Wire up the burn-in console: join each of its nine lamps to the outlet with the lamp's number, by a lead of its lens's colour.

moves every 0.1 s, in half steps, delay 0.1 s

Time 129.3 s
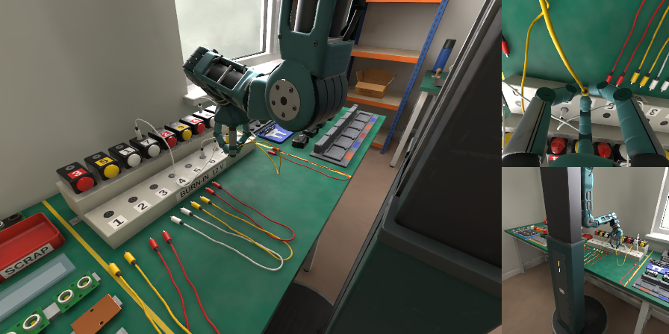C535 R492587393498600503419501441012t500486652i512507652m486508652e521527330

R554454585502470488500i494497497
R552454585502472490500
R535456590502472490500
R513458596502470488500
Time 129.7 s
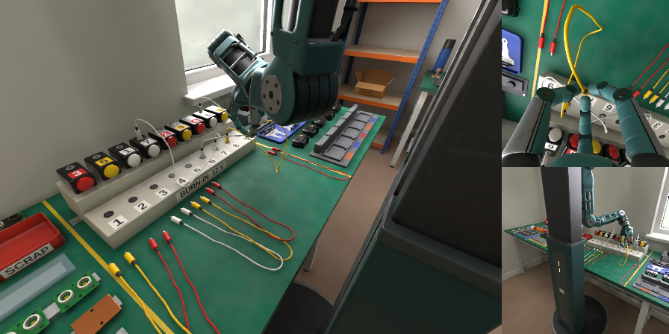C535 R505578412506600504435507424012t500486652i512507652m487508652e518527338

R488464599500470488500
R471468603498472489500t500503499i496498498m502499499
R463472603498472489500
R459474600500472490500
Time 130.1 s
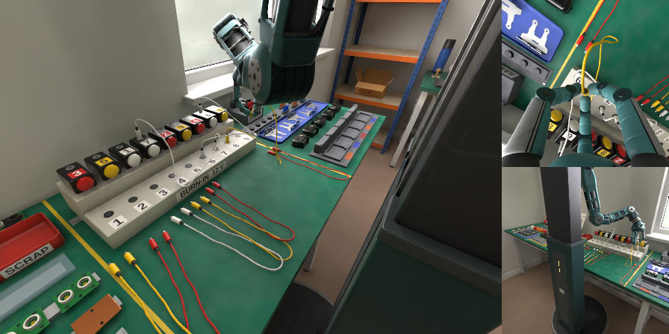C535 R503570432512599505453510412012t500486652i512507652m486508652e511523355

R447480588499474492500i495497498m503498499
R431490575499476492500t500504498i494497497m504498498
R412502557499478492500
R400512545499482494500
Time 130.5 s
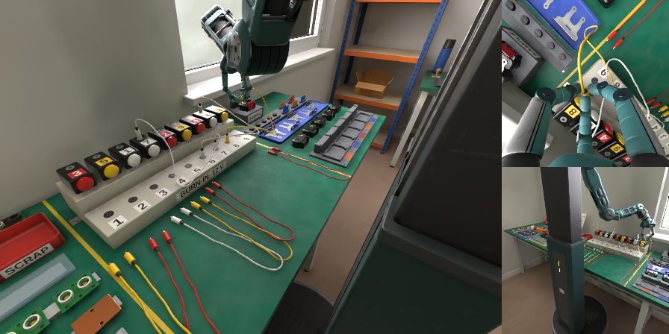C535 R491567450518598506471512405012t500486652i512507652m487508652e501514371

R396518538499484496500
R404520535499484496500
R439520521
R479522506500496500500
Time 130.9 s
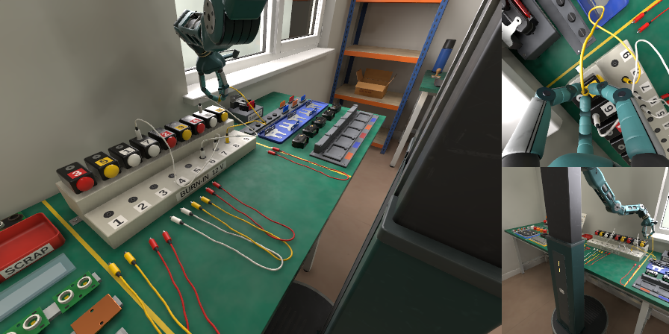C535 R473570457521597507481511402012t500486652i512507652m487508652e491505380

hold
R505506497t500503499i496498498m502499499
R502500498500500500500
hold
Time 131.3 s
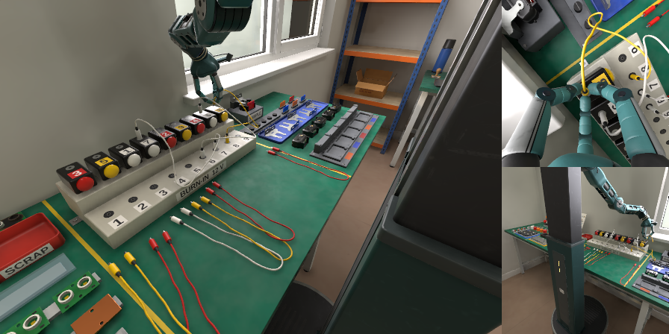C535 R470573458521597508483511402012t500486652i512507652m486508652e489502382

hold
hold
hold
hold
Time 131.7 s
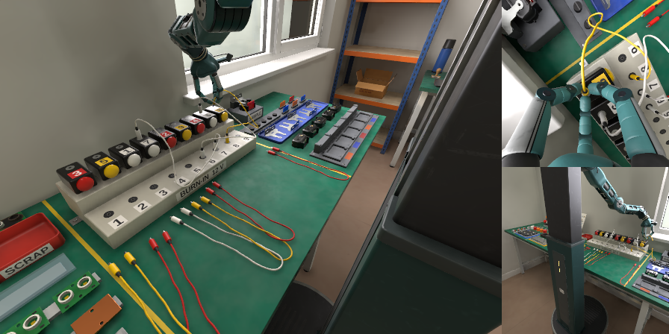C535 R470573458521597508483511402012t500486652i512507652m486508652e489502382

hold
hold
hold
R498504500
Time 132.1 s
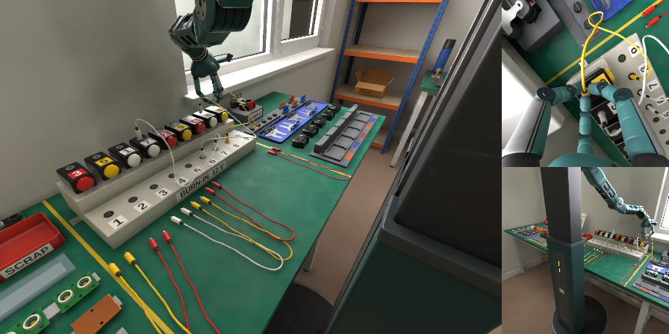C535 R470573458521597508483511402012t500486652i512507652m486508652e489502382

R496508497
R496510497
R496508497
R494504499500500502500
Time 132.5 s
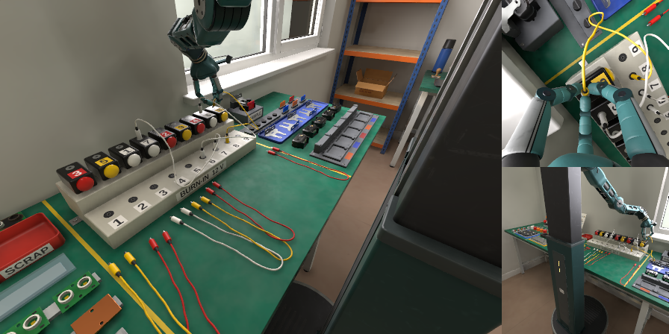C535 R470575457521597508483511402012t500486652i512507652m487508652e488501382

R492502497499500504500
R492500497497500508500t500504498i495497497
R492500497496500509500i494497497m502499499
R494500499496500513500i495497498
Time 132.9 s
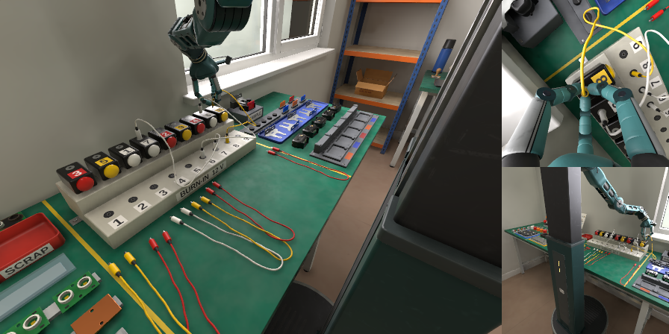C535 R468574457517598506482509402010t500487652i511506652m488507651e489502382

R496502499493500517500t500503499i497498499
R500500500492500523500
R500500502492500523500
R500500500495500515500
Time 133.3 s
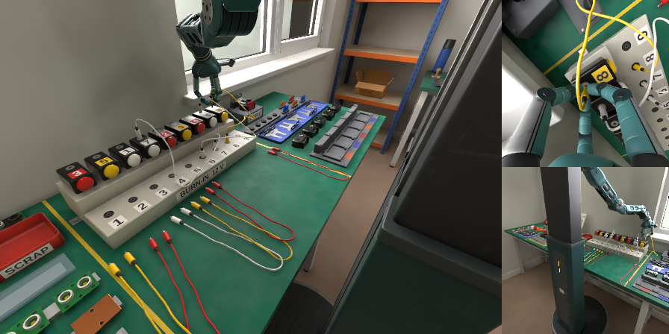C535 R467575456505600502482503402009t500487652i511506652m488507651e492503382

hold
hold
hold
hold
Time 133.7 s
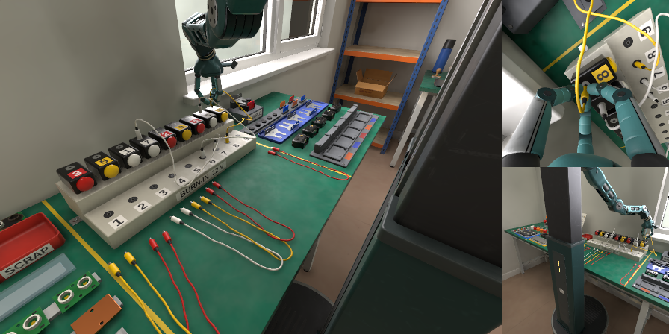C535 R467575456500600500482500402009t500487652i511506652m488507651e494505382

hold
hold
R500502500
hold
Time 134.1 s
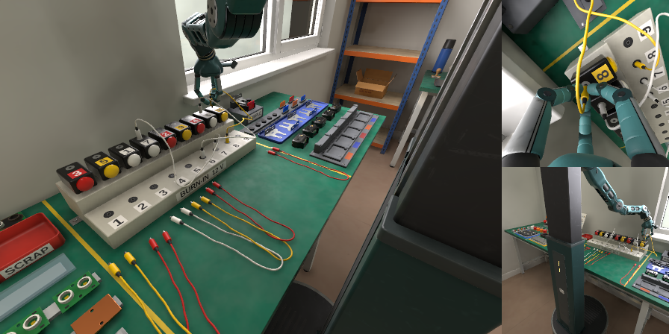C535 R467575457500600500482500402009t500487652i511506652m488507651e494505382

hold
hold
Rt500506497i492496496m507496496
R500502498t500511494i486492491m513492492
R500504498t500515492i481490488m518490489
